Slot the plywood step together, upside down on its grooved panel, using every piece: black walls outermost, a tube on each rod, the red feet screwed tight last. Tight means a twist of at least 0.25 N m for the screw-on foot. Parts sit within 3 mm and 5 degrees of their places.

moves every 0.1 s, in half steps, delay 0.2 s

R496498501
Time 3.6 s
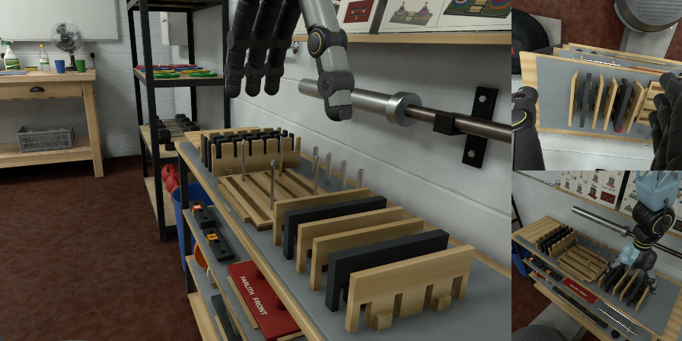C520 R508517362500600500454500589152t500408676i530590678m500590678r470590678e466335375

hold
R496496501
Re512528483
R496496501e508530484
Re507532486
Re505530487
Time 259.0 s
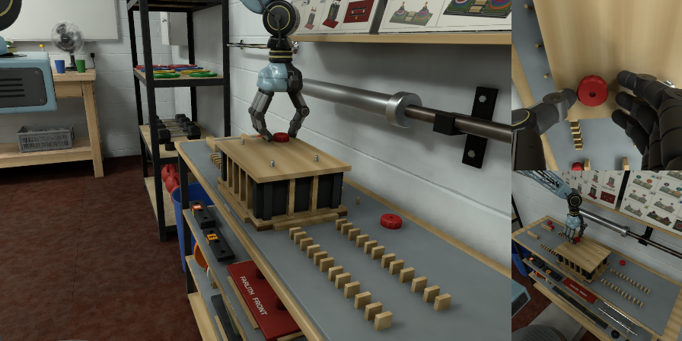C520 R516560495500600500403500476053t500460676i530534678m500536679r470534678e424419510

hold
Rt500501500
hold
R497498501
R497498501
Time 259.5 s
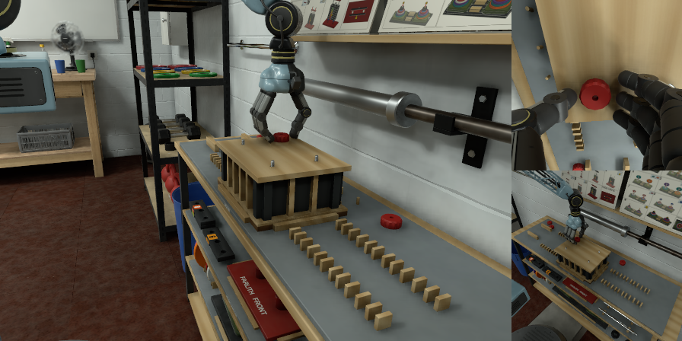C520 R517561494500600500403500476052t500461676i530536678m500536679r470536678e426419510

hold
hold
hold
hold
R497498501501462498500t500499500i500502500m500501499r500502500
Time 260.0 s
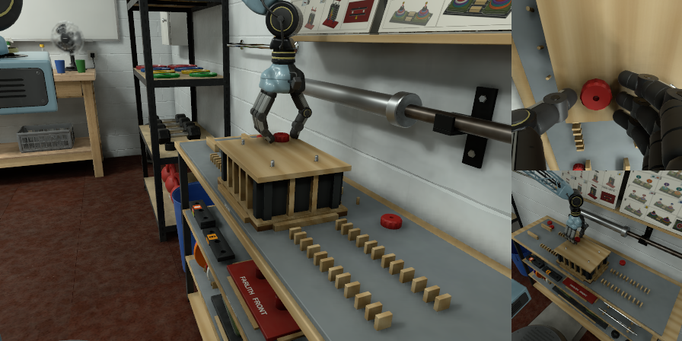C520 R517561494500600500403500476052t500461676i530536678m500536679r470536678e425419510

R498498499501424498500
R501498498500404500500m500501500
R503500499500404500500e534478466
R503500499502404501500
R501498498502402501500
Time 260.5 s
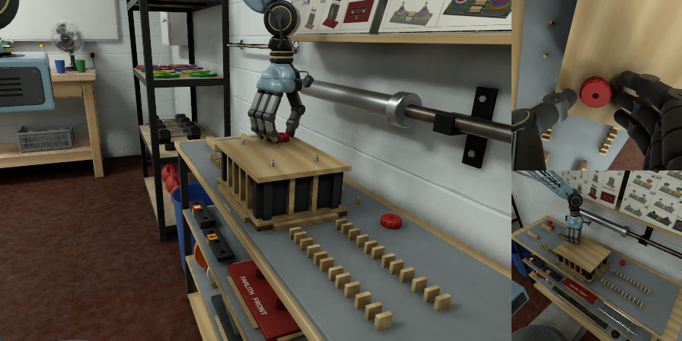C520 R517561495500600500427500431053t500461676i530537678m500537678r470537678e429415505

R498496499500400500500
R497498503500398500500
R494496504501398498500
R493494502501396498500
R490494503500396500500e530484460
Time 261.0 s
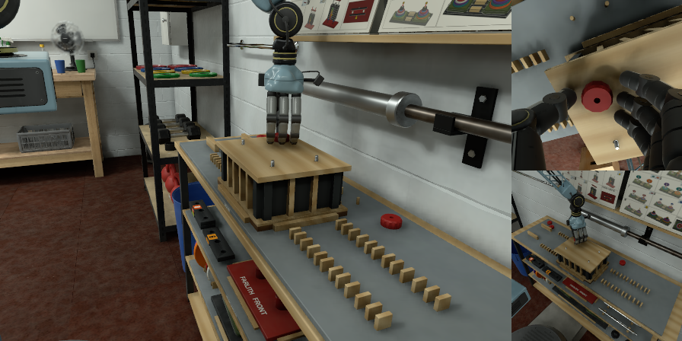C520 R518561494499600500507500400054t500461676i530537678m500538678r470538678e436408495

R492496505500396500500
R492496505501394498500
R490494503501392498500
R490494503499392497500
R492494505498392499500
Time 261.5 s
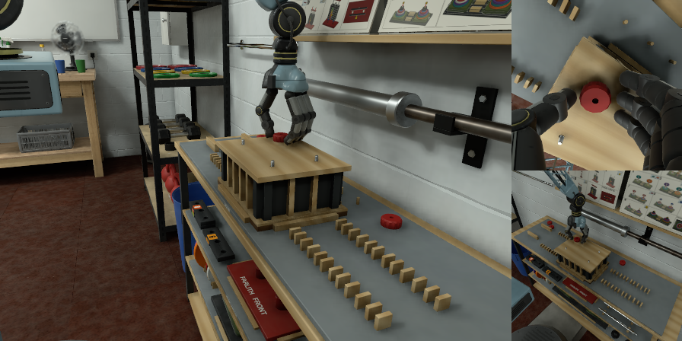C520 R518561494500600500585501447054t500461676i530537678m500538678r470538678e441401485

R495496502500390500500
R498498499500388500500
R500498500500388500500
R500498500500386500500
R497498501500386500500
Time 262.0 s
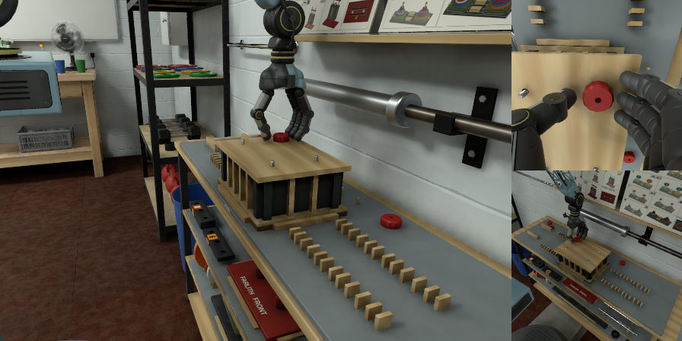C520 R517561494500600500591500542054t500461676i530537678m500538678r470538678e447397473

R496498501500386500500e557512442
R497498503500386500500
R497498501500386500500
R498498499500386500500
R498498499500386500500
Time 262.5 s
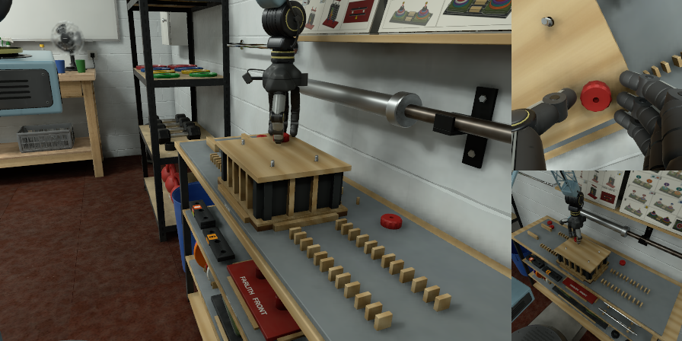C520 R517561495500600500511500599054t500461676i530537678m500538678r470538678e455395461

R497498501500386500500
R497498501500388500500
R497498501500388500500
R497500501500388500500
R497500501500390500500
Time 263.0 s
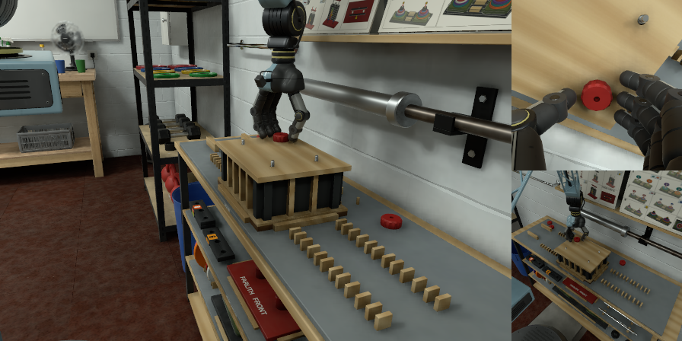C520 R517561494500600500421500561054t500461676i530537678m500538678r470538678e463396448

R497498501500392500500
R497498501500394500500e549536437
R497498501500396500500t500503500i500497500m500496500r500497500
R495500502500396500500t500507500i500493500m500493500r500493500
R497500501500410500500t500510500i500490500m500494500r500490500
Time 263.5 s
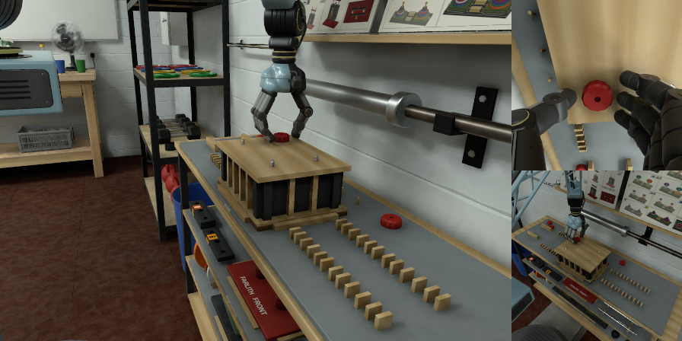C520 R517561494500600500405500469054t500461676i530537678m500537678r470538678e471400435

R497498501500446500500t500505500i500495500m500495500r500495500
Rt500505500i500496500m500495500r500496500
Rt500505499i500499500m500497499r500499500
Rt500513496i500495499m500493498r500495499
Rt500520493i500491497m500489496r500491497
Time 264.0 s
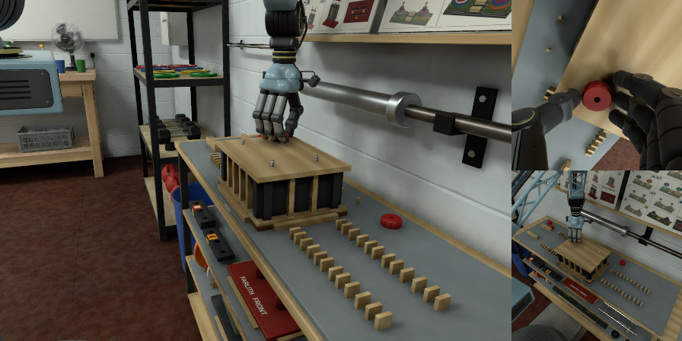C520 R517561494500600500433500426041t500467676i530529678m500531679r470529678e476404427

Rt500520493m500488497
R494498500500512500500t500524491i500492498m500484496r500492498
R492498499500548500500t500526490i500493498m500482495r500493498
R492498499500584500500m500481495
R492498499500602500500t500528489i500494499m500478494r500494499
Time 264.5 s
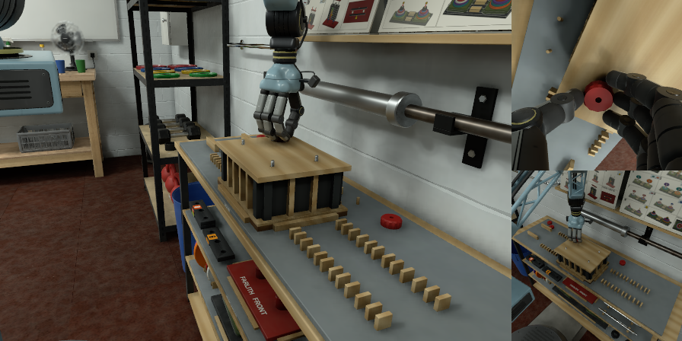C520 R518561495499600501428500430038t500471675i530519675m500532678r470519675e476404428

R489498500500606500500m500477494
R491496501499608497500
R489498502498612499500m500476494
R490498505500612500500
R490496505501612498500
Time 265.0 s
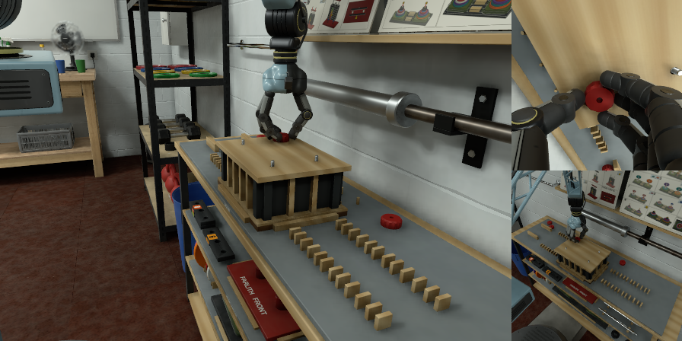C520 R518561494500600500401500512037t500473675i530512674m500533678r470513674e469399438

R489496507499612497500
R490498509498616499500
R492496510498618499500
R494496511499618497500e487510546
R494498511499618497500e487512546
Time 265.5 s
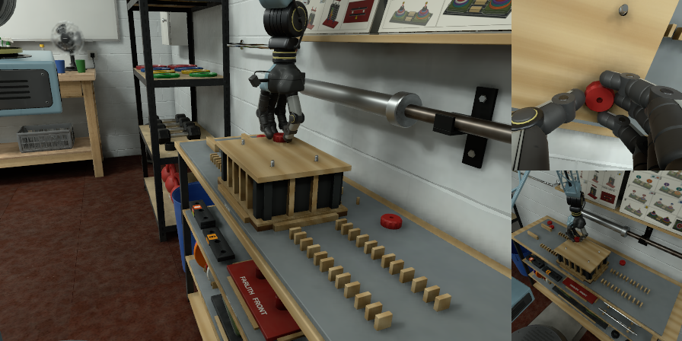C520 R518561493499600500457500590037t500473675i530512674m500533679r470512674e462396450

R496496511498618499500e490516545
R498496510498618499500e492518544
R499498508498618499500e492520544
R501496509498618499500e492522544
R502496507498618499500e495524543
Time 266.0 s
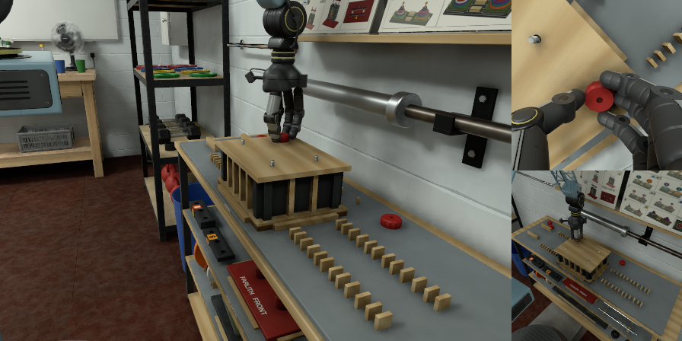C520 R517561494499600500556500583037t500473675i530512674m500533679r470512674e453396463

R502496507498618499500
R502496505498616499500m500475493r500499499
R503496503498614499500
R504496501500614500500
R502496501500614500500
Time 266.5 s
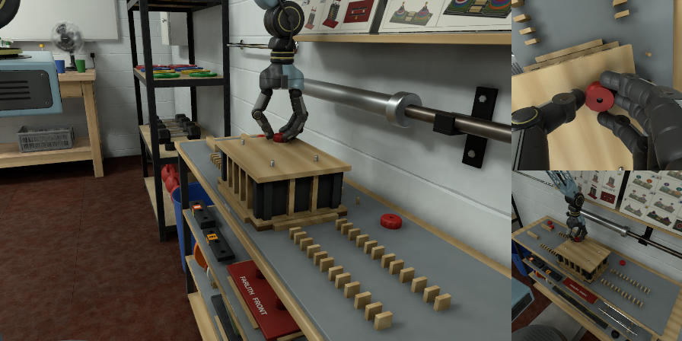C520 R516561494500600500600500496037t500473675i530512674m500533679r470512674e445397476

R503496499499612502500e499536544
R501498496499610502500
R501498496499610502500m500473492
R499496496499608502500
R498498495500606500500
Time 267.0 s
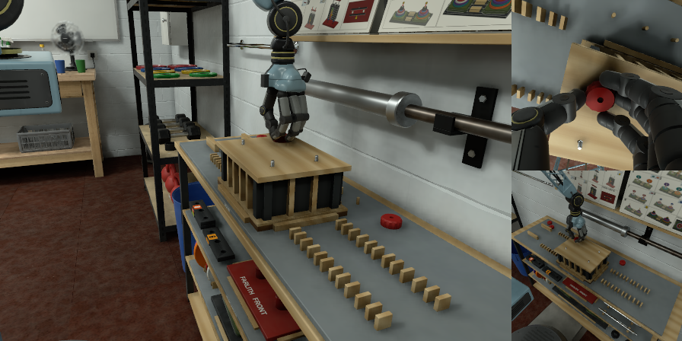C520 R517561495500600500552500415037t500474675i530512674m500534679r470512673e438402489

R496496494500604500500
R494496493502604501500
R493498495502604501500e500542536
R491496497500604500500
R490496498500602500500m500474493
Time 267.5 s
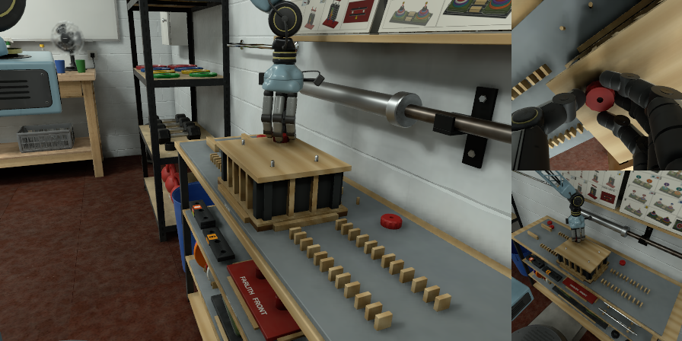C520 R518561495500600500464500407037t500473675i530512674m500534678r470512673e431408499

R491496495500582500500t500527489i500498499m500473492r500498500
R491496497500554500500i500499500
R491496497500528500500m500473492
Ri500502501
hold
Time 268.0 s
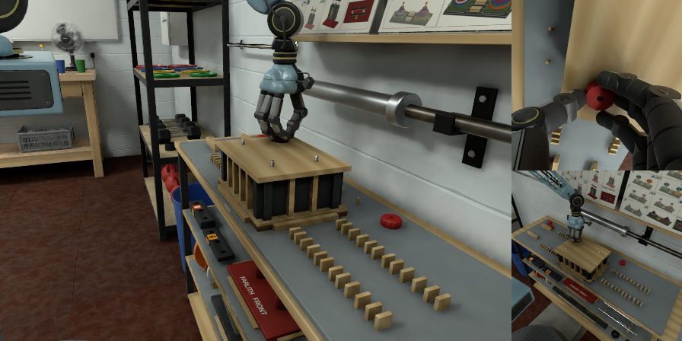C520 R518561495500600501415501447034t500475675i530509673m500532678r470510673e425415507

hold
Rt500519493i500502500m500480495
Rt500506498i500501500m500494499
Rt500499500m500501500
Rr500501500
Rt500501499i500503501r500502500
Rt500501499i500504501m500502500
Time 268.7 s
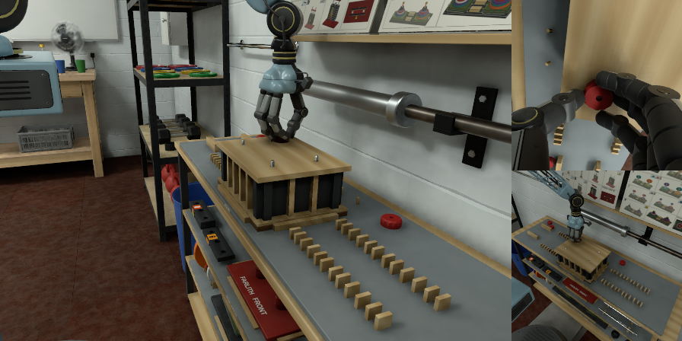C520 R518561494500600501414501449038t500472675i530507672m500533679r470510673e425415507

Rt500499499i500508502m500504500r500504500
R493498502t500495500i500520505m500507500r500513503
Rt500490500i500530506m500508499r500520504
Rt500489500i500534505m500505499r500519504
Rt500493500i500516502m500501499r500513502
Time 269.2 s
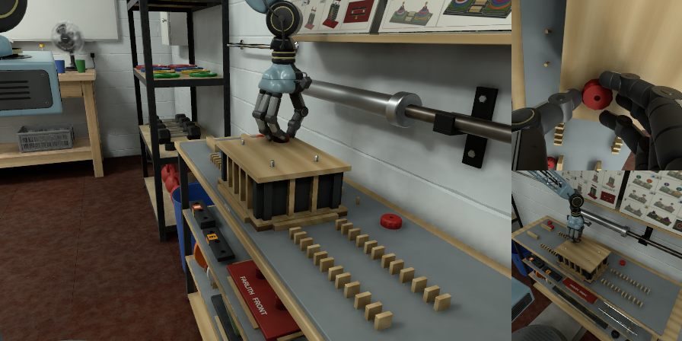C520 R517561494500600501414500450047t500467675i530517674m500538679r470518674e425415508

Rt500499500i500504501m500499500r500507501
R500494500t500500501i500498501r500505501
R497480503500494500500
R489466513500482500500m500498500
R469468533500454500500m500498500
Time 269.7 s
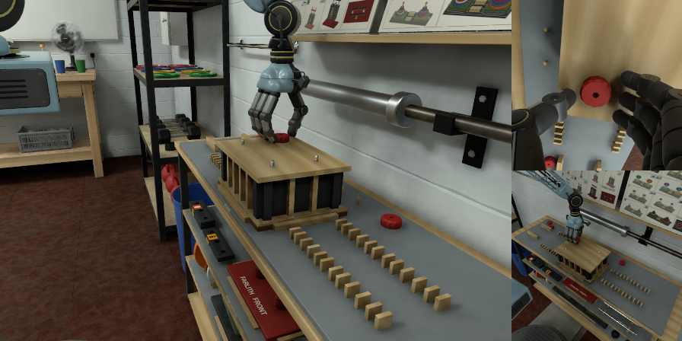C520 R517560495500600501413501450057t500460676i530538678m500540678r470536678e425415507

R451478552500426500500m500498500r500501500
R443486564500408500500e482470485
R446486567500402500500e482474485
R451488569499400502500
R460488568500402500500
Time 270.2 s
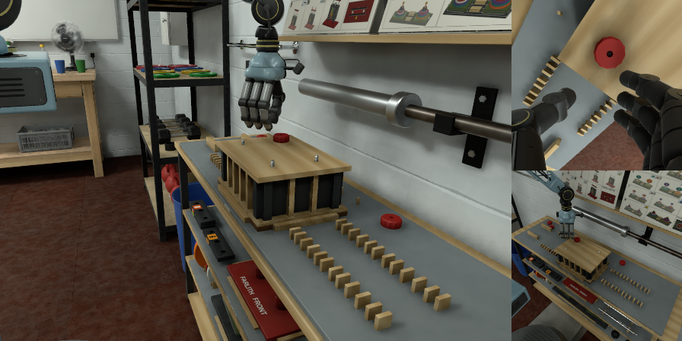C520 R506554506500600501453501412055t500460676i530538678m500538678r470537678e420407504

R467490567500402500500
R469492567502402501500
R471494573500402500500
R476496577500402500500
R480500578500400500500
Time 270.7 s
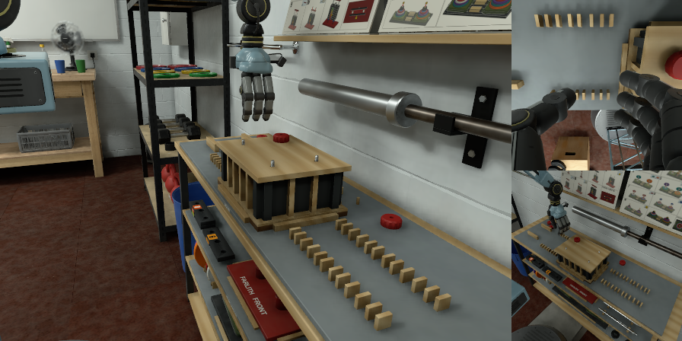C520 R497552524500600500539500408055t500460676i530538678m500538678r470537678e417401500

R487504576502402501500e523512502
R493506576502402501500e526518505
R495510579502402501500e531524507
R500514583502402501500
R503518584502402501500
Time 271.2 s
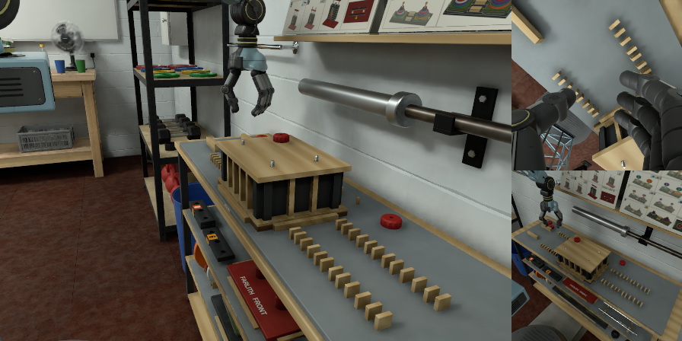C520 R494553544500600499596500472055t500460676i530538678m500538678r470537678e421403500

R509520586500402500500
R510524589500402500500
R513530594502402501500
R518534596502402501500
R522538597502402501500
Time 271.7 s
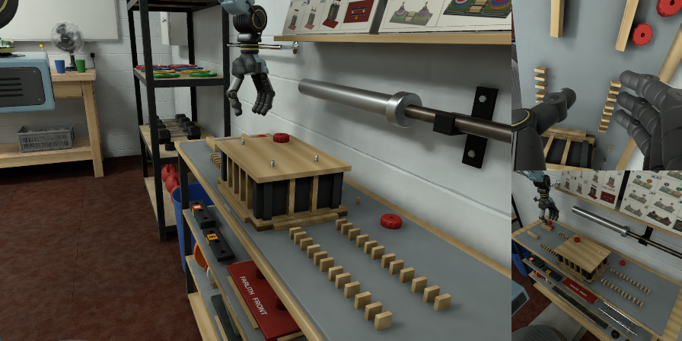C520 R496559566500600498583501556055t500460676i530538678m500538678r470537678e432414503

R521542601503402499500
R524544598504408499500
R523546594504414499500
R525544584503426499500
R519540575503436499500
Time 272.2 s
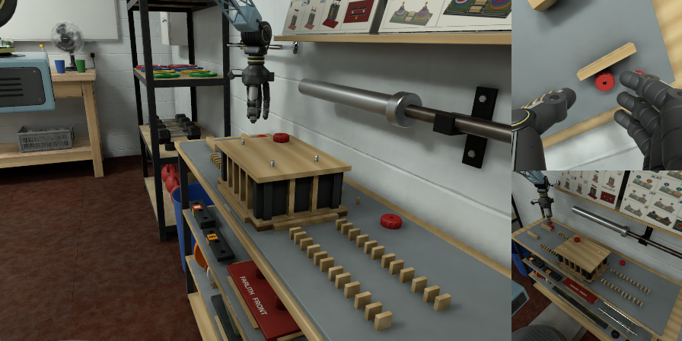C520 R502569592500600499512501599055t500460676i530538678m500538678r470537678e444437510

R516534566503444499500
R515530557503452499500
R499500502500498500500 B500500500
hold
hold
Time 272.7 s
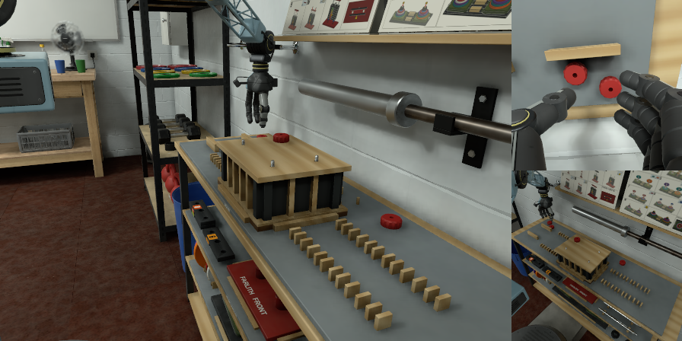C520 R505575603500600499477501597055t500460676i530538678m500538678r470537678e449457514

hold
hold
Ri500501500r500501500
Rt500491503i500516503m500509503r500516503
Rt500473505i500537503m500526504r500538503
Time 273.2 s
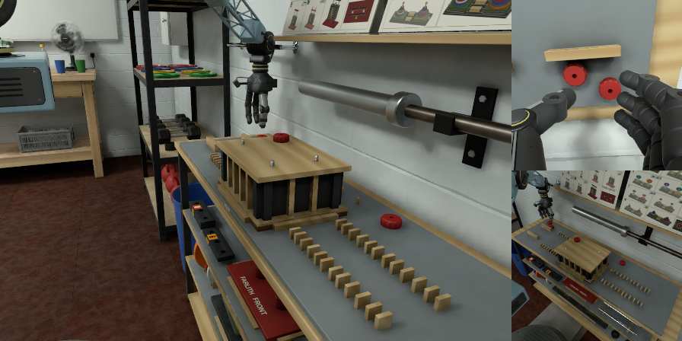C520 R505576603500600499476501597055t500460676i530538678m500538678r470538678e449458514

Rt500457502i500571488m500542502r500571488
Rt500459498i500564482m500542497r500565481
Ri500542481m500529496r500547477
Rt500485496i500517488
Rt500490497i500506495r500510491
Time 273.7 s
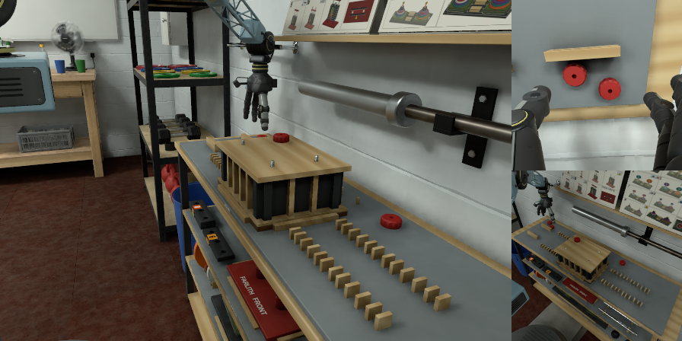C520 R505576603500600499476501597140t500419680i530609669m500582680r470610669e449458514

Rt500494498i500507494r500505496
Rt500499499i500510491m500498500
Rt500505500i500509492m500494500
R498498499501498498500t500509500m500491500
R497498501501494496500t500510499m500490499
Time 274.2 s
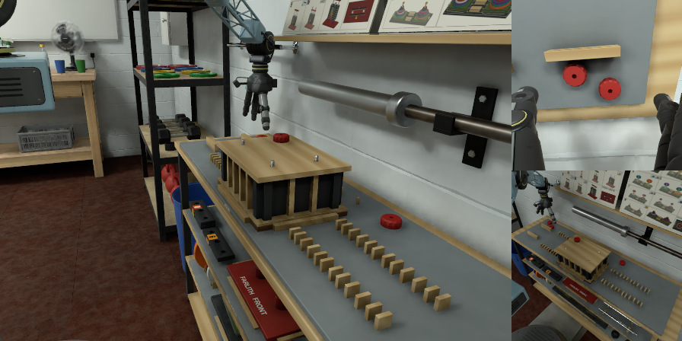C520 R505576603500600499476501597152t500409676i530617663m500589679r470625656e449458514

R497498501502494494500t500510499m500490499
R497500501504494495500t500508499m500490499
R497500501504492495500t500507500m500490500
R499500502503490492500t500506500m500490500
R497500503503490491500t500507500m500489500
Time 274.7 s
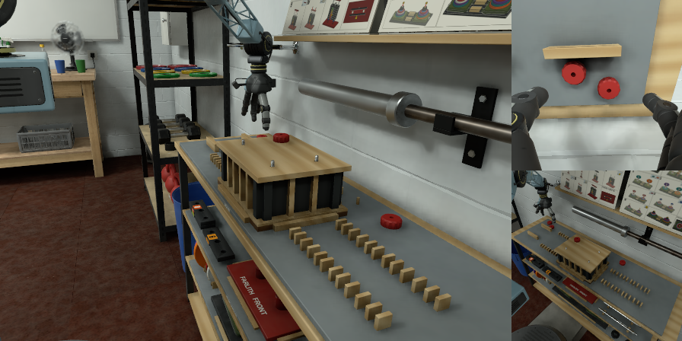C520 R505576604503600501472500596127t500423676i530620661m500573678r470625657e448456514

R497502503503488491500t500507500m500488500
R497502503505488491500t500508499m500488500
R499500502505488491500t500508499m500488500
R497500501503488491500t500508500m500489500
R497500501503486491500t500508500m500489500
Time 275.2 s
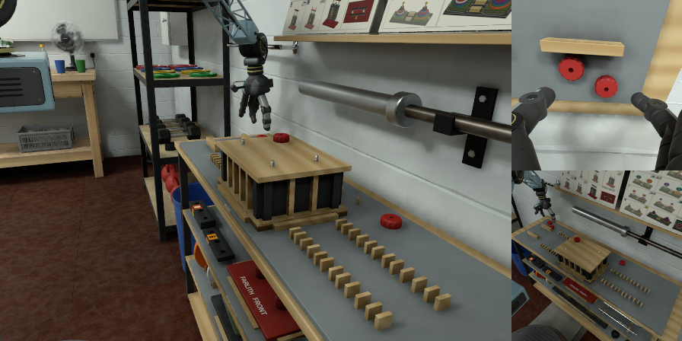C520 R505577605510599505462499593100t500433676i530620661m500556678r470625657e446451514

R497504501503488491500t500509500m500489500
R499500502505488491500t500510500m500490500
R497502503505490493500t500510500m500495500
R497504508503490492500t500509500m500496500
R498510510502494494500t500510500
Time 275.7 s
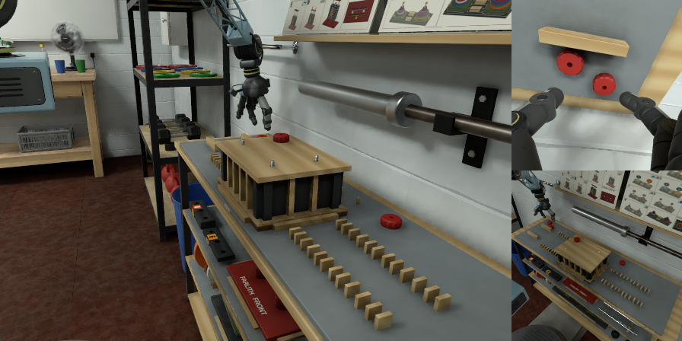C520 R505578605517598510452499588073t500444676i530620661m500540678r470625657e444447514

R500512513501496496500t500511500
R500512513t500503500m500493499r500499500
R500510513t500512498i500501499m500478495r500497503
R498508510t500502500i500504496m500501500r500500499
Rt500502500m500503501r500501499
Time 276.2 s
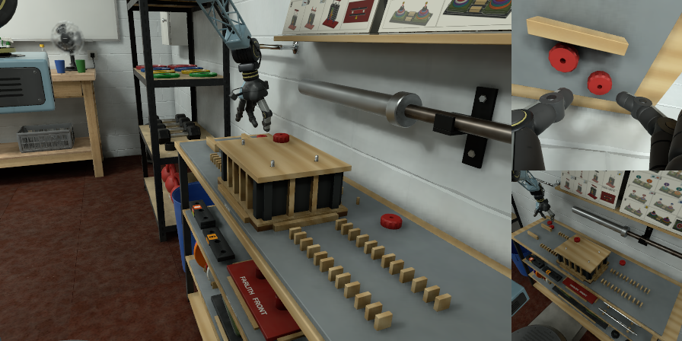C520 R505581608519597511448500586056t500456676i530620661m500535678r470624658e443449515

Rt500500501i500503497m500512503
R498498499m500506501
Rt500501500
Ri500507494r500503497
hold
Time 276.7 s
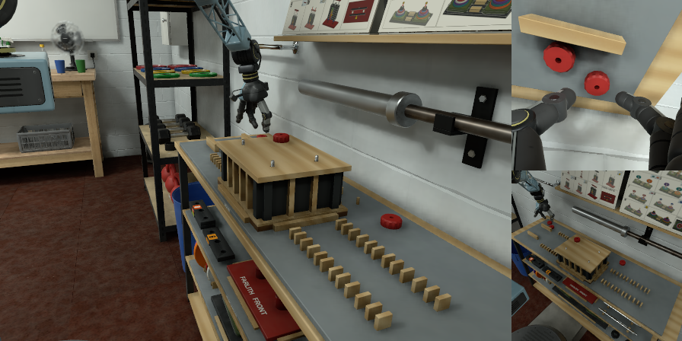C520 R505582609519597512448500586053t500460676i530618663m500537678r470621660e443451516

R501496498i500508493
Ri500503497r500503497
hold
Rr500503497
Rr500503497
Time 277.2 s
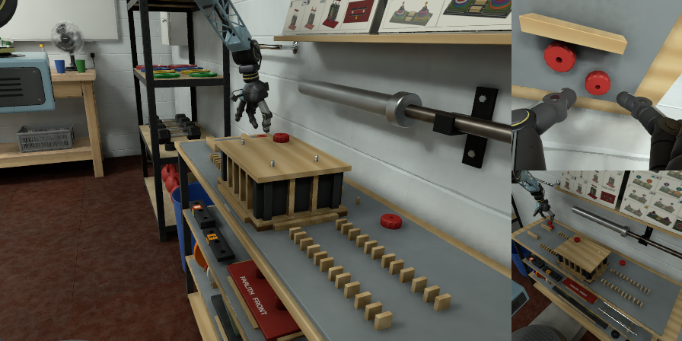C520 R506582609519597512448500586054t500460676i530625657m500538678r470619662e443451516

Rr500503497
R499506502r500503497
R501520504
R502532505
R504534506501500498500
R505530504
R505526504
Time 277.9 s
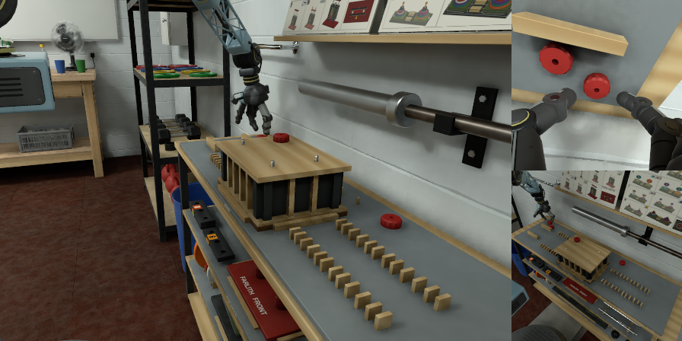C520 R506586610519597511448500586054t500460676i530625657m500538678r470616665e444455517

R504520501
hold
R498500499
R498500499t500502500m500498500r500509492
Rt500506500m500494500
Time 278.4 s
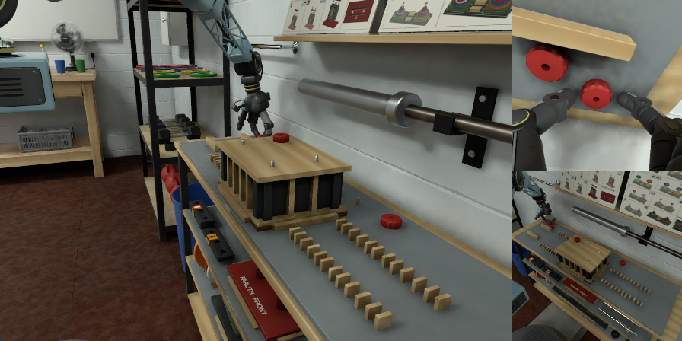C520 R507592611520597512448500586054t500460676i530625657m500537678r470616665e445461518

Rt500509500m500491500
Rt500501500m500498500
Rt500510498i500496504m500486497r500503498
Rt500518495i500493506m500475491r500499501
R498496499t500523493i500493506m500468488r500495504
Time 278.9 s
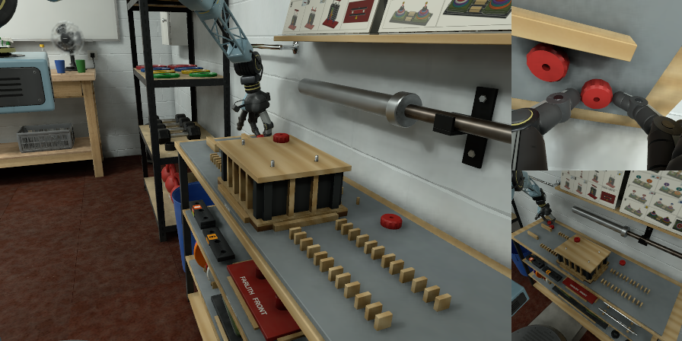C520 R507592611520597512448500586043t500465676i530625657m500531678r470620661e444461518

R494478498i500492506m500471489r500491507
R490460488500496500500t500522493i500492506m500470489r500491507
R486450457500488500500t500521493i500492506r500492505
R488454423500478500500i500492505r500494504
R488460400500472500500i500492505
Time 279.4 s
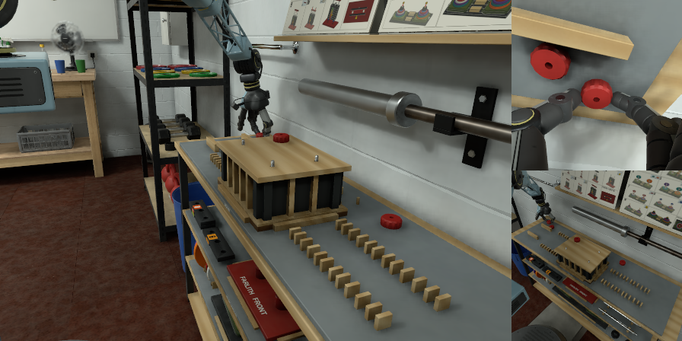C520 R506588610520597512448500585037t500468675i530615665m500528677r470613666e444457517

R487464389500470500500i500492505m500471489r500494504
R484468386499468502500t500520494i500492505r500495503
R487468384499468502500
R489468385499468502500
R488468387497468501500i500499500r500498501
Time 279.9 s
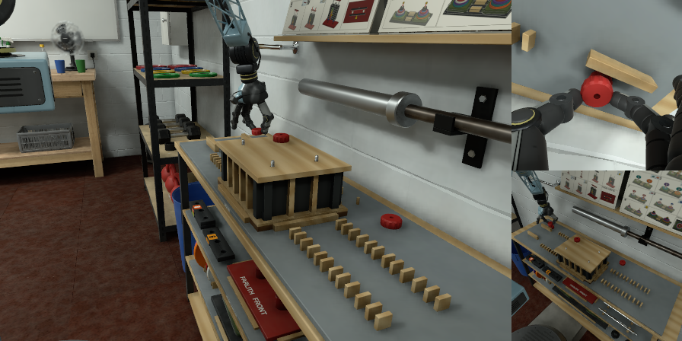C520 R503579586517597517429501570034t500470675i530603673m500527677r470604672e449430502

R488468387497470501500
R488468387497470501500
R491468386499468502500i500497501r500498501
R491468386499468504500
R491468386499468504500
